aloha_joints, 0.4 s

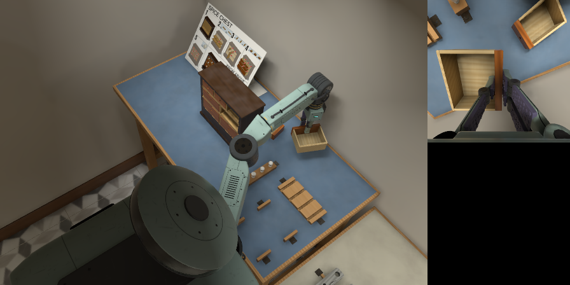R joints -46 102 83 46 -94 -103 25, 848 256 111, 1 0 -100, 44 90 0, 12. Torso joints 598. Base. Camera -3 -302 1339, 33 47 -82, 82 -58 0
[-0.802, 1.778, 1.457, 0.804, -1.642, -1.789, 0.432, 0.10, 0.598, 0.000, 0.000, 0.000]

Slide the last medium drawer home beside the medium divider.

[-1.167, 1.814, 1.402, 1.338, -1.775, -1.788, -0.166, 0.00, 0.597, 0.000, 0.000, 0.000]
